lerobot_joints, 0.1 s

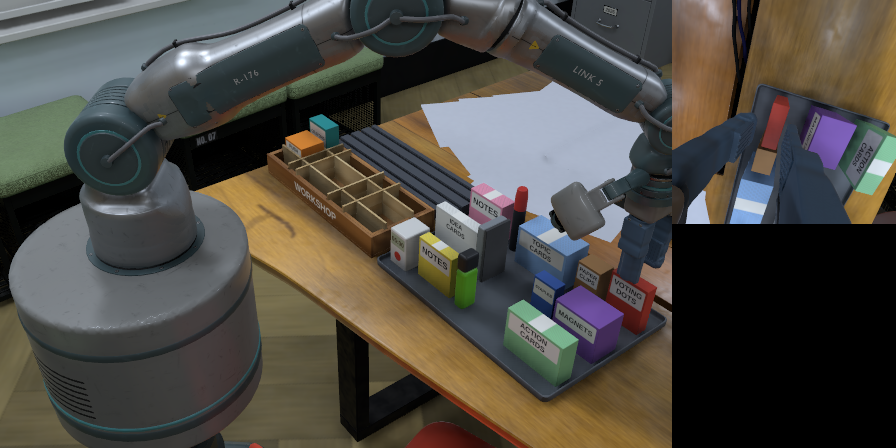R joints 59 58 62 0 60 -129, 400 -610 871, 0 0 -100, -94 35 0, 33. Torso joints 162. Base. Camera -513 -756 1556, 66 48 -58, 57 -82 -3
{"j1.pos": 58.9, "j2.pos": 57.6, "j3.pos": 61.9, "j4.pos": 0.4, "j5.pos": 60.3, "j6.pos": -128.7, "grip.pos": 37, "t1.pos": 161.9, "forward.pos": 0.0, "left.pos": 0.0, "turn_left.pos": 0.0}

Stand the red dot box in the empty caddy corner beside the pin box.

{"j1.pos": 58.9, "j2.pos": 58.4, "j3.pos": 61.4, "j4.pos": 0.4, "j5.pos": 60.1, "j6.pos": -128.2, "grip.pos": 37, "t1.pos": 161.9, "forward.pos": 0.1, "left.pos": -0.1, "turn_left.pos": 0.0}
